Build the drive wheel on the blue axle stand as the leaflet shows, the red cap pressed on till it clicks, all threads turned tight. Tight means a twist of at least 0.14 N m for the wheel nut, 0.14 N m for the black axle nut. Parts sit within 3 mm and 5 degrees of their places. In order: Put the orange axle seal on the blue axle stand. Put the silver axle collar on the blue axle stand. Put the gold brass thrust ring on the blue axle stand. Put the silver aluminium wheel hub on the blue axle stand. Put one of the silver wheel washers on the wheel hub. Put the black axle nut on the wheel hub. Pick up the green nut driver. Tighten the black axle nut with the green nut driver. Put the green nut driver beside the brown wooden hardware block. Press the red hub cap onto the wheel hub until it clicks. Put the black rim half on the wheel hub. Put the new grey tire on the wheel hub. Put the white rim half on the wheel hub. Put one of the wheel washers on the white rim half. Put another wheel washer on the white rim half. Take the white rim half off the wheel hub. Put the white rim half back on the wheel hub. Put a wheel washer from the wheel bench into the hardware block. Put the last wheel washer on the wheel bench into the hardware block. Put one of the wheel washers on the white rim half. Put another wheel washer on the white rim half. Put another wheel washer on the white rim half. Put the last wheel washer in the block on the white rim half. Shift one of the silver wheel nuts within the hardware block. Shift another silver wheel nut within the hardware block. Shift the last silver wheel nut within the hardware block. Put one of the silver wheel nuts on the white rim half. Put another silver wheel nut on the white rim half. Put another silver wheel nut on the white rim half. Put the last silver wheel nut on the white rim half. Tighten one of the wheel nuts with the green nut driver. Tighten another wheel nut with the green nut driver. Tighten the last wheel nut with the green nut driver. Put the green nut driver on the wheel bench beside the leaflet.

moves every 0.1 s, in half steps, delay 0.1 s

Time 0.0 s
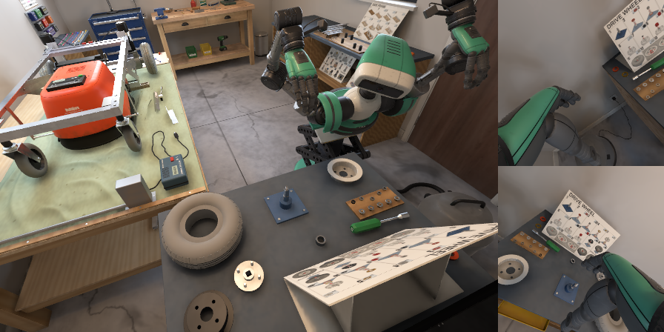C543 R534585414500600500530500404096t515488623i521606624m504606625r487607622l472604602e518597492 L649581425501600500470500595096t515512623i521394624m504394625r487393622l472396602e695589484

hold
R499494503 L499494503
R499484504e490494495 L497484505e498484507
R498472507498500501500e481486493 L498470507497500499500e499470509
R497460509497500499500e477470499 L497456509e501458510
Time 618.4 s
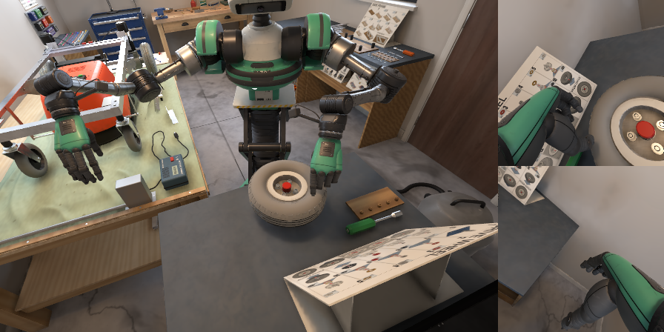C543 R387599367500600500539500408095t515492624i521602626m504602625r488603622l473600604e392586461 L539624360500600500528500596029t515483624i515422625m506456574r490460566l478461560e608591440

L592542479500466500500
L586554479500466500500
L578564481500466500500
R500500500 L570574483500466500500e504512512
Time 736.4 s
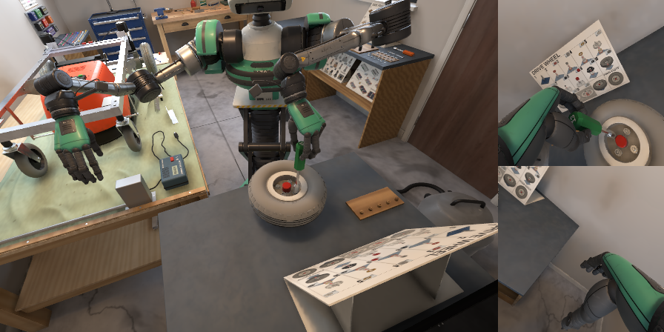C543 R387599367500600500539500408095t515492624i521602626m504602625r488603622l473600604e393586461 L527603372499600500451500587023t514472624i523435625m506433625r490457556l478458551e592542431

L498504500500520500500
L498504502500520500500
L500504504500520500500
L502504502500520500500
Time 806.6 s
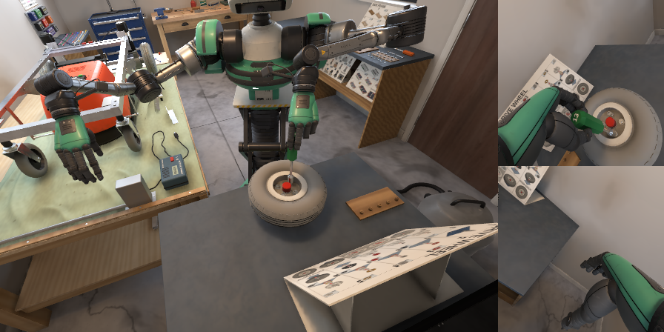C543 R387599367500600500539500408095t515492624i521602626m504602625r488603622l473600604e393586461 L525603384500600499517501598022t516472624i524433625m507437625r490457556l478458551e609548440

hold
hold
L500504502
L502498502
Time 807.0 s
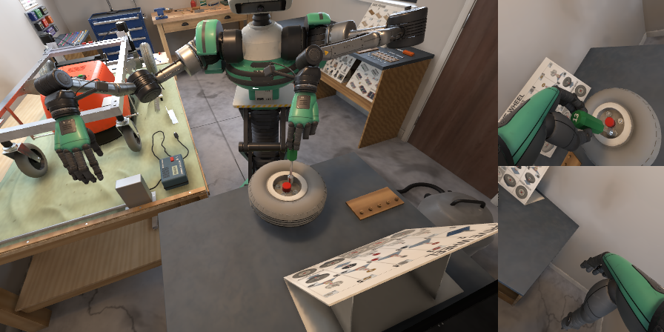C543 R387599367500600500539500408095t515492624i521602626m504602625r488603622l473600604e393586461 L525603384500600500521500598022t516472624i524433625m507437625r490457556l478458551e609549440

L500496500
L500494500500500500500
L498494500500494500500t501482495i498511497
L500494500500484500500
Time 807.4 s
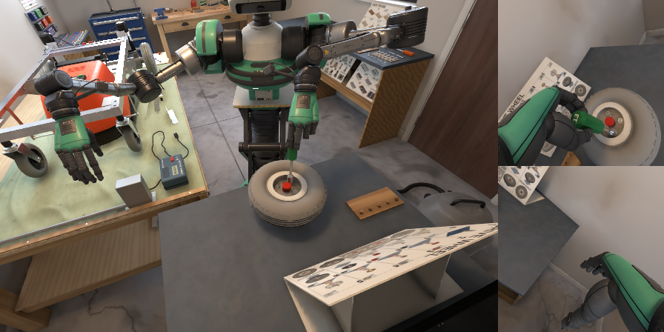C543 R387599366500600500539500408095t515492624i521602626m504602625r488603622l473600604e393586461 L525602384500600501521499598022t516472624i524433625m507437625r490457556l478458551e609549440

L500498500500478500500
L500498500500476500500
L498500502500478500500e486486492
L500500502500482500500
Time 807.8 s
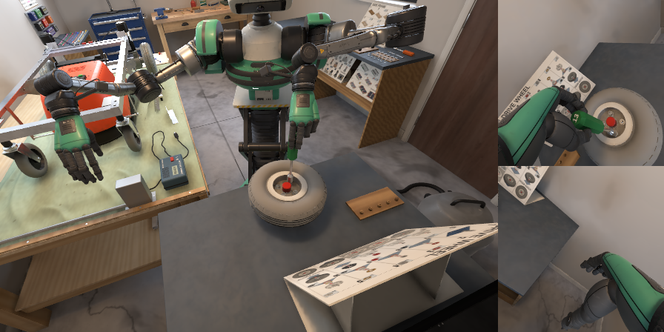C543 R387599367500600500539500408095t515492624i521602626m504602625r488603622l473600604e393586461 L525602384500600501508499600022t515472624i524433625m507437625r490457556l478458551e607547439

L500502502500490500500
L500502500
L500504500
L500506500
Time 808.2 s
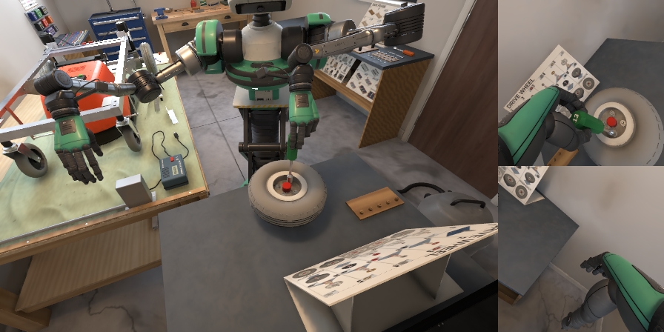C543 R387599367500600500539500408095t515492624i521602626m504602625r488603622l473600604e393586461 L525602384500600500499500600022t515472624i524433625m507437625r490457556l478458551e605546438

L502506500500508500500
L502506500500516500500
L502506500500518500500
L498506500500520500500
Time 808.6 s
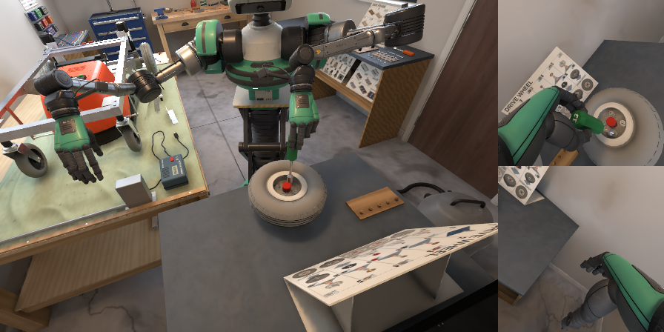C543 R387599367500600500539500408095t515492624i521602626m504602625r488603622l473600604e393586461 L525603384500600500504500600022t515472624i524433625m507437625r490457556l478458551e606547438

L500506500500520500500
L500506502500520500500
L502506502502520500500
L504508500502520498500
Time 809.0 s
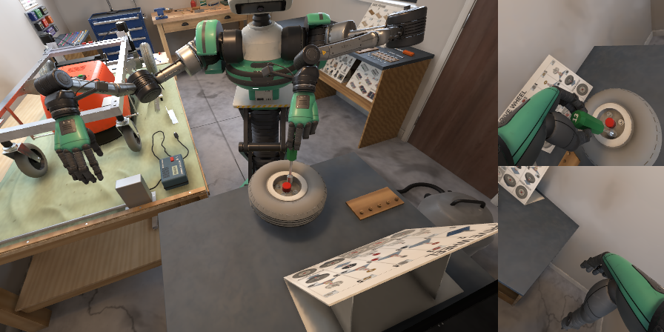C543 R387599367500600500539500408095t515492624i521602626m504602625r488603622l473600604e393586461 L524603383499600500518500598022t515472624i524433625m507437625r490457556l478458551e609548440

L502510500500518498500
L500510500500516500500
hold
hold
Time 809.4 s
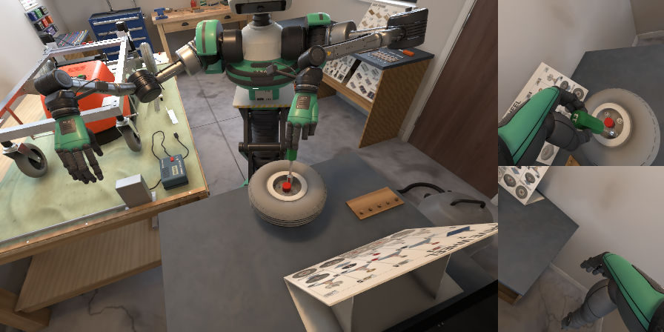C543 R387599367500600500539500408095t515492624i521602626m504602625r488603622l473600604e393586461 L524603383500600500530500595022t515472624i524433625m507437625r490457556l478458551e611550441

hold
L502502500502494500500
L502492500502484500500e492488496
L500484500500480500500e488480496
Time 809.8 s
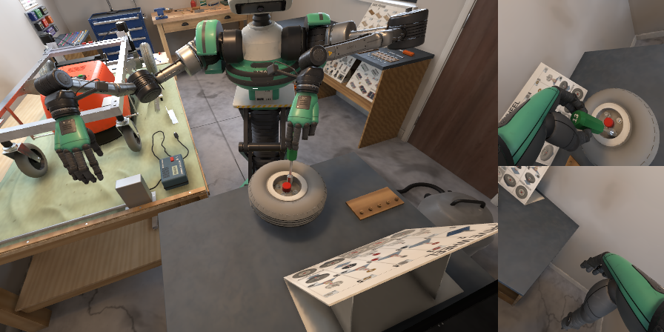C543 R387599367500600500539500408095t515492624i521602626m504602625r488603622l473600604e393587461 L525603384500600501528500596022t515472624i524433625m507437625r490457556l478458551e611550441

L500476500500480500500t503482495
L502478500500482500500
L506482494500486500500
L512490488
